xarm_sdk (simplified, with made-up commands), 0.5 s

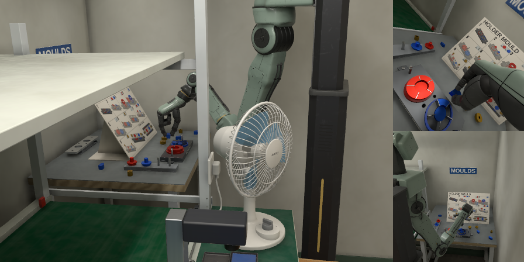R 554 -125 880, 6 2 -100, 87 49 6, 3, tips 19 39 148, 22 70 150, 8 53 78, -13 50 69. Base. Camera -149 1437 1371, 33 -90 -27, -94 -33 -3
arm.set_servo_cartesian([554.1, -124.5, 879.7, 176.5, 0.3, 119.1])
arm.set_gripper_position(22)
arm.move_thumb(19.3, 39.2, 148.4)
arm.move_index(21.6, 69.8, 149.9)
arm.move_middle(8.1, 52.7, 77.6)
arm.move_ring(-13.5, 50.0, 69.5)
base.move(0.0, 0.0, 0.0)

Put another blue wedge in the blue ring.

arm.set_servo_cartesian([487.6, -145.1, 873.9, 177.1, 0.5, 97.6])
arm.set_gripper_position(0)
arm.move_thumb(20.4, 48.7, 145.8)
arm.move_index(23.0, 60.6, 147.0)
arm.move_middle(8.1, 53.1, 76.4)
arm.move_ring(-13.5, 51.4, 67.6)
